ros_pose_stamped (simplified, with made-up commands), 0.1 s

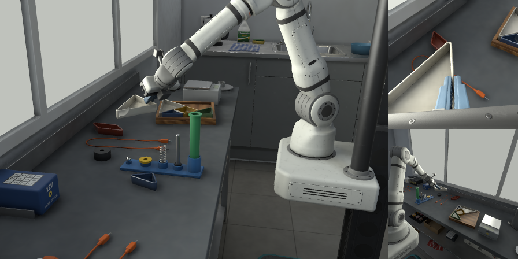R 602 137 176, 57 -47 -67, -64 -77 -1, 3. Base. Camera 151 1356 546, 22 -91 -34, -97 -24 2
pose: {position: {x: 0.6023, y: 0.1374, z: 0.1764}, orientation: {x: 0.860, y: -0.311, z: 0.382, w: 0.133}}
gripper: {position: 0.0033}
base: {forward: 0.0000, left: 0.0000, turn_left: 0.000}

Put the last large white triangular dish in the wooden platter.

pose: {position: {x: 0.5992, y: 0.0989, z: 0.1771}, orientation: {x: 0.829, y: -0.383, z: 0.370, w: 0.170}}
gripper: {position: 0.0005}
base: {forward: 0.0002, left: 0.0000, turn_left: 0.000}
